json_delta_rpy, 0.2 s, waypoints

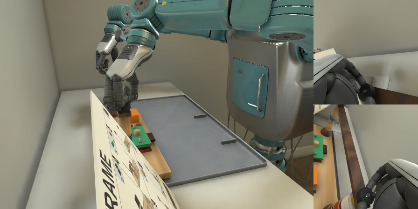R 653 -108 189, 0 -1 -100, 70 72 -1, 14, tips 17 26 107, 17 67 108, 7 44 74. L 650 234 192, 0 1 -100, -65 -76 -1, 14, tips 17 -26 107, 17 -67 108, 6 -44 74. Base. Camera 708 697 384, -26 -89 -37, -96 28 -1

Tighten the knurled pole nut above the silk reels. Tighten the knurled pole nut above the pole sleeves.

{"right": {"position": {"x": 0.3, "y": 0.6, "z": 0.1}, "rotation": {"roll": 0.5, "pitch": 0.2, "yaw": -24.6}, "grip": 0.00, "thumb": {"thumb_x": 1.1, "thumb_y": 6.6, "thumb_z": -3.0}, "index": {"index_x": 1.0, "index_y": -8.2, "index_z": -4.0}, "middle": {"middle_x": 0.0, "middle_y": 0.0, "middle_z": -3.0}}, "left": {"position": {"x": 0.4, "y": 0.2, "z": 0.3}, "rotation": {"roll": 0.0, "pitch": 0.0, "yaw": -24.4}, "grip": 0.00, "thumb": {"thumb_x": 0.1, "thumb_y": -7.1, "thumb_z": -3.0}, "index": {"index_x": 1.1, "index_y": 8.1, "index_z": -4.1}, "middle": {"middle_x": 0.0, "middle_y": 0.0, "middle_z": -2.5}}, "base": {"forward": 0.0, "left": 0.2, "turn_left": 0.0}}
